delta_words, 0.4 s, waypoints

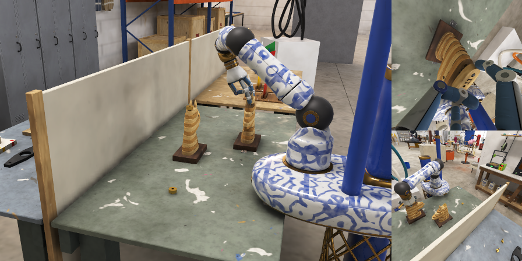R 226 420 1535, 42 90 -13, 86 -44 -26, 69, tips 0 28 102, 44 22 148, -45 22 148. Base. Camera 627, 1 35 94, 100 -3 0

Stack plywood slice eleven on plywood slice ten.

R right 1 down 1 near 1 close 15t500500500i485497499m514497499 B500500500
